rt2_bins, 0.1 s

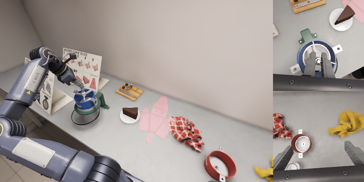R 423 -287 356, 49 9 -87, 18 -98 0, 110. L 303 609 284, 41 -18 -90, -40 -92 0, 11. Base. Head 35 42. Camera 40 49 723, 61 43 -67, 57 -82 0

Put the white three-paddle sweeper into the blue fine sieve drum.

0 128 128 128 128 128 128 1 128 128 118 128 128 128 254 128 128 128 128 128
